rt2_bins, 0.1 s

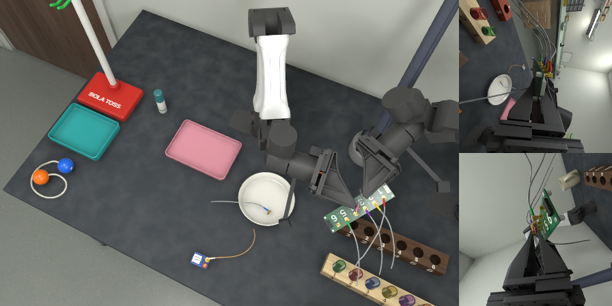R 274 -22 240, -7 100 6, -31 3 -95, 10. L 236 7 241, 84 -38 -38, 26 -33 91, 4. Camera 625 -123 1048, -39 -20 -90, -44 90 -1

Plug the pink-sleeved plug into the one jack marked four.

0 134 117 131 129 133 122 221 128 128 128 128 128 128 255
